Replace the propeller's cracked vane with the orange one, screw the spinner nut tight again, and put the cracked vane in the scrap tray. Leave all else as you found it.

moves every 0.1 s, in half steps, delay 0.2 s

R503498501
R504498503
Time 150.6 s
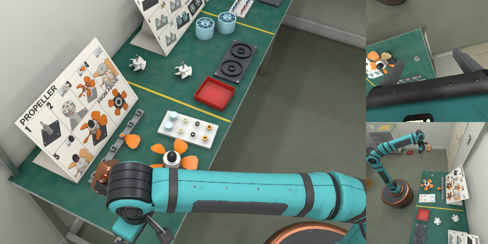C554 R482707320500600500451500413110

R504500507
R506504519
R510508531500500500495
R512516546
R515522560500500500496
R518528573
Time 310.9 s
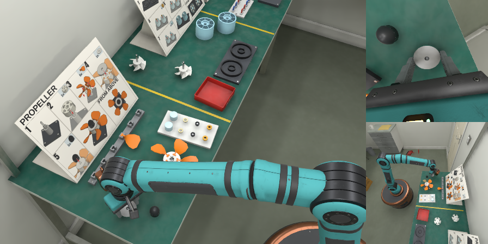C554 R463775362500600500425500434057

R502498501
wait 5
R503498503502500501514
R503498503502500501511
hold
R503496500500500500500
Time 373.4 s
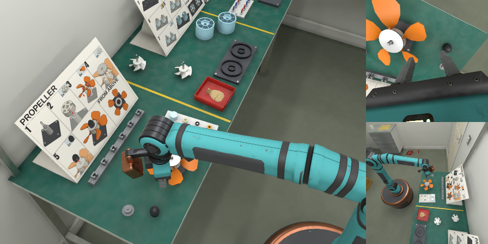C554 R490750377500600500518500402054

R484522450498456499500
R486536453498456499500
R489550457498458499500
R489558457500458500496
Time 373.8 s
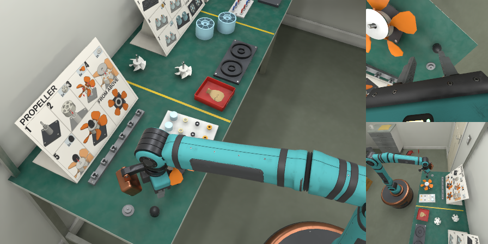C554 R488752368500600500540500408051

R492562461500462500500
R491564469500468500500
R496564478499478502500
R497564488
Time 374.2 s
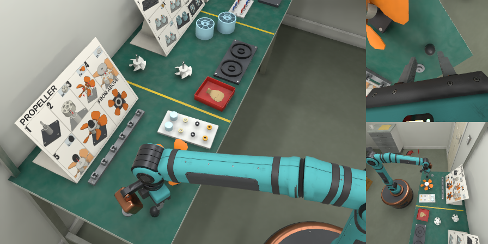C554 R486761362500600500559500420047

R501558496499494502500
R503552500500498500503
R503542500
R503534500
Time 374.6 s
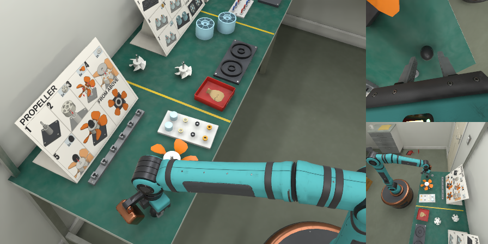C554 R485771360500600500565500424047

R503524500
R503516500500500500503
hold
R503502500500500500496
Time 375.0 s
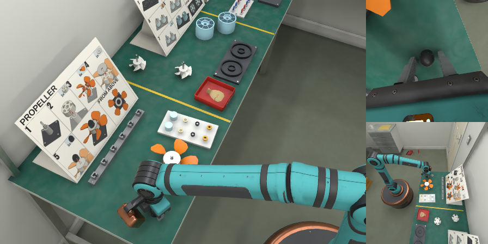C554 R485777360500600500565500424050

hold
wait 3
R500498500
R500500500499500502503
hold
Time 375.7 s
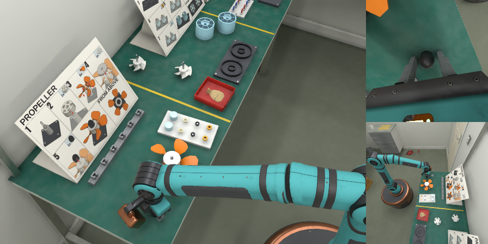C554 R485778360500600500565500424046

R500500500500500500460
R500498500500500500460
R500498500500500500460
R502498501500500500469
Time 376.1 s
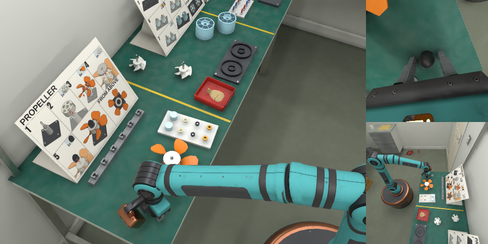C554 R485778360500600500565500424039

hold
R503496500
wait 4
R502494501
R502490501
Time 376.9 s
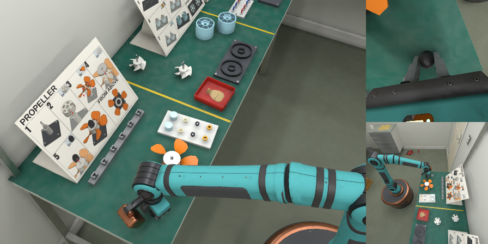C554 R485778360500600500565500424031

R500482500
R500472500
R501462498
R503452500
R504442501
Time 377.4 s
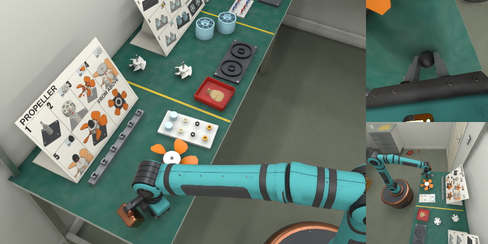C554 R485775360500600500565500424031

R503434503
R505428507502496501500
R506428511502488501500
R510434519500478500500
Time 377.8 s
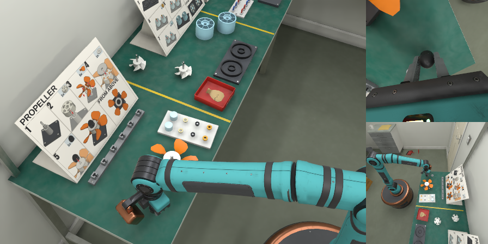C554 R485767360500600500565500424031

R511442529500468500500
R514450538500460500500
R515452541500456500500
R517454544500456500500
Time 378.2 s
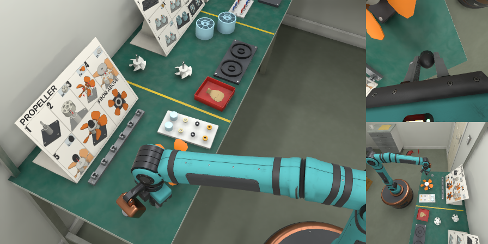C554 R486758362500600500572500431031

R518456547500456500500
R519464550500456500500
R522474554502456499500
R523484558502456499500
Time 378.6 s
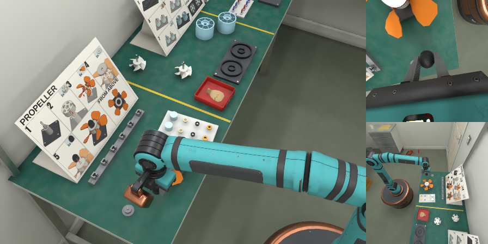C554 R488751369500600500586500449031

R524490560502456499500
R523492562500456500500
R525494562500456500500
R525496562500456500500
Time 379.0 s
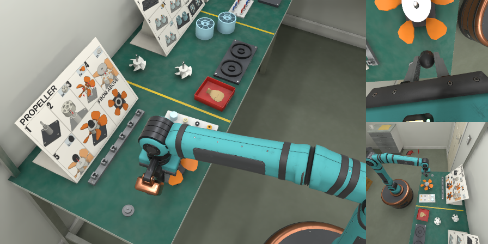C554 R491748377500600500596500471031

R525496561502454500500
R523496560502454500500
R523496559502456500500
R523498554500460500500
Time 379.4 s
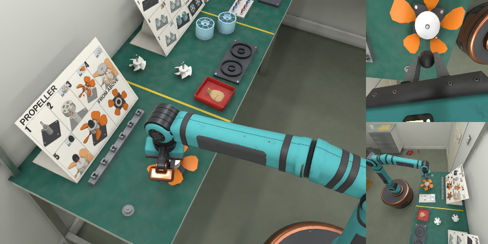C554 R495748388500600500600500498031

R520502550500464500500
R517510539500472500500
R511518528502480500500
R507524516
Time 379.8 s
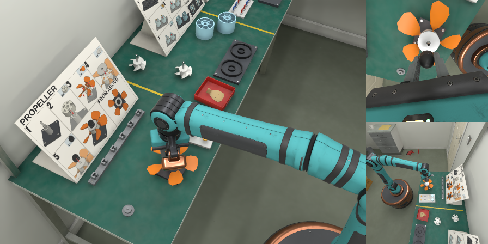C554 R498748397500600500598500520031

R504524507
R501520502500498500500
R502514501
R500508500
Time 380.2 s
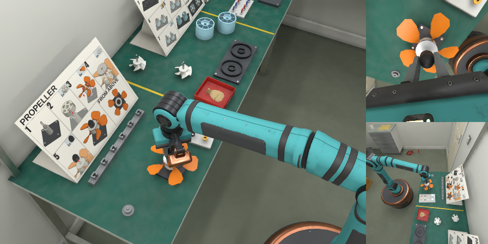C554 R499751400500600500596500526031

hold
hold
hold
R502498499
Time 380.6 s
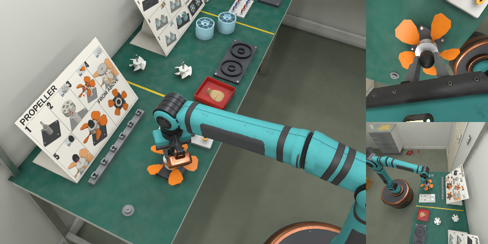C554 R499753400500600500596500527031

R502500499
R502502499
hold
R500504500
R500504500
R500506500
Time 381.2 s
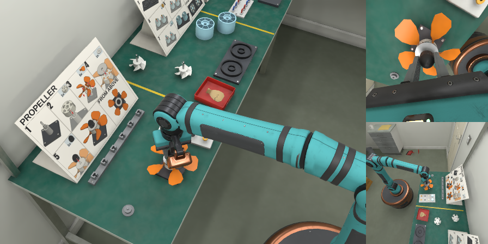C554 R499754400500600500596500527031

hold
R502504499
R502504499
R502506499
